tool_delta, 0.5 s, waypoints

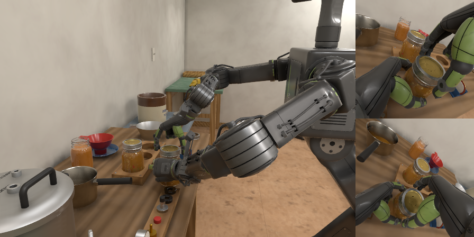R -23 369 902, 0 100 0, -91 0 42, 86, tips 15 -3 124, 24 97 125, 6 98 125, -10 40 62, -22 40 56. L -26 436 898, 17 50 85, 98 0 -19, 72, tips 15 -3 124, 23 -90 126, 7 -90 125, -10 -43 56, -22 -41 51. Base. Camera 500, 0 27 96, 100 -1 0

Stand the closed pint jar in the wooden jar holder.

R500500500500500442499t500500500i500500500m500499500r500500504l500500503 L500500500500500500485t502469497i499515500m500515498r500500500l500500500 B500500500
